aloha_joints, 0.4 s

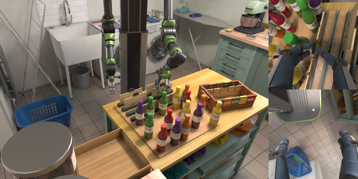R joints 3 -24 64 -2 -74 -1, 99 -225 696, 9 0 -100, 100 -1 9, 126, tips 0 -75 146, 12 74 147, -12 74 147. L joints -7 21 71 36 -96 27, 642 57 1006, 49 -30 -82, -80 -52 -29, 14, tips 0 16 146, 12 -15 146, -12 -15 146. Torso joints 829. Base. Camera 1658 -284 1731, -82 14 -56, 16 99 1
[-0.114, 0.362, 1.248, 0.626, -1.676, 0.469, 0.11, 0.000, 0.016, 0.146, 0.012, -0.015, 0.146, -0.012, -0.015, 0.146, 0.053, -0.423, 1.109, -0.028, -1.290, -0.026, 1.00, 0.000, -0.075, 0.146, 0.012, 0.074, 0.147, -0.012, 0.074, 0.147, 0.829, 0.000, 0.000, 0.000]

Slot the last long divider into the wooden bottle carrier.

[-0.110, 0.379, 1.165, 0.622, -1.625, 0.428, 0.04, 0.000, 0.011, 0.146, 0.012, -0.011, 0.146, -0.012, -0.011, 0.146, 0.052, -0.423, 1.109, -0.027, -1.290, -0.026, 1.00, 0.000, -0.075, 0.146, 0.012, 0.074, 0.147, -0.012, 0.074, 0.147, 0.829, 0.000, 0.000, 0.000]
